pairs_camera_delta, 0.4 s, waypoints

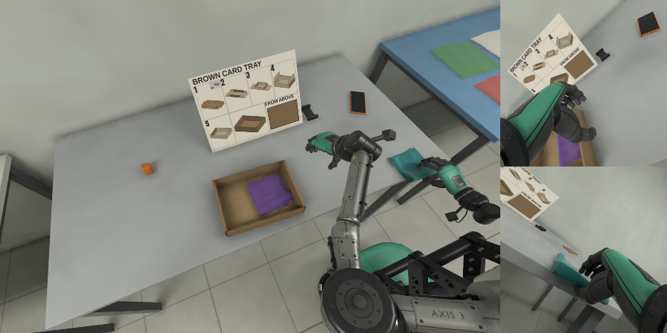R 648 16 876, -22 -20 95, -28 -93 -26, 26, tips 16 28 124, 21 68 125, 4 70 125, -12 68 122, -28 71 109. L 241 -31 749, 4 52 86, 35 80 -50, 60, tips 15 -9 124, 21 -84 125, 4 -84 125, -13 -85 122, -28 -87 109. Base. Camera 1601, -4 -51 -86

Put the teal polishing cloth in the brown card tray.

R: position x=+2 y=+4 z=-2 grip=-11 thumb thumb_x=+0 thumb_y=+5 thumb_z=-1 index index_x=+0 index_y=-7 index_z=-1 middle middle_x=+0 middle_y=-4 middle_z=-1 ring ring_x=+0 ring_y=-6 ring_z=+0 little little_x=+0 little_y=-5 little_z=+0 | L: position x=+0 y=+0 z=+0 grip=+1 thumb thumb_x=+0 thumb_y=+0 thumb_z=+0 index index_x=+0 index_y=-1 index_z=+0 middle middle_x=+0 middle_y=+0 middle_z=+0 ring ring_x=+0 ring_y=-1 ring_z=+0 little little_x=+0 little_y=+0 little_z=+0 | base forward=+0 left=+0 turn_left=+0.0
